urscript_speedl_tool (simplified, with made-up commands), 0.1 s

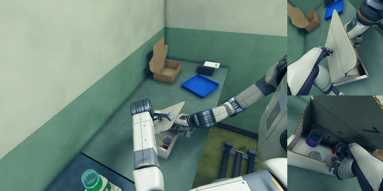R 109 711 534, -10 99 9, -71 -13 69, 10, tips 15 35 125, 23 67 123, 7 52 125, -10 43 56, -22 42 51. L 0 619 483, -3 99 -13, -34 -13 -93, 96, tips 15 25 116, 22 -119 116, 4 -120 117, -12 -120 113, -28 -116 93. Base. Camera 1564, -6 64 76, 100 9 0

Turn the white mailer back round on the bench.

right: speedl(in_tool([0.000, 0.000, 0.000, 0.00, 0.00, 0.00]), a=5)
right: rq_move(183)
right: set_thumb([0.004, -0.102, -0.007])
right: set_index([-0.001, 0.065, 0.010])
right: set_middle([-0.009, 0.101, 0.005])
right: set_ring([0.003, -0.004, 0.019])
right: set_little([0.000, 0.000, 0.000])
left: speedl(in_tool([0.000, 0.000, 0.000, 0.00, 0.00, 0.00]), a=5)
left: rq_move(0)
left: set_thumb([0.000, 0.000, 0.000])
left: set_index([0.000, 0.000, 0.000])
left: set_middle([0.000, 0.000, 0.000])
left: set_ring([0.000, 0.000, 0.000])
left: set_little([0.000, 0.000, 0.000])
set_base([0.000, 0.000, 0.00])
